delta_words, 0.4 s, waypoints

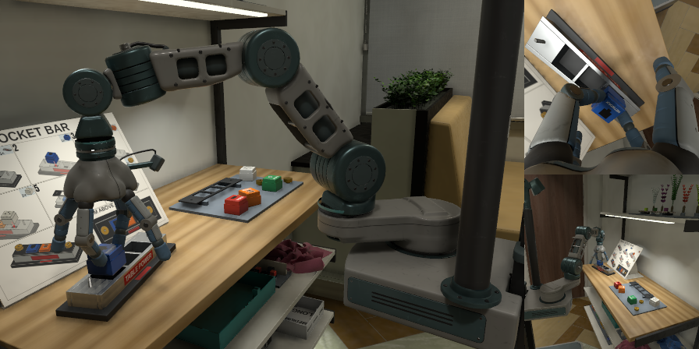R -264 308 678, 1 100 0, -20 0 -98, 35, tips 0 -27 156, 98 0 156, 0 27 157, -97 0 156. Base. Camera 392, -1 26 96, 100 2 0

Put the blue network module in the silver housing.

R down 20 tipaway 0 close 15t500516493i500500500m500474487r500500500 B500500500
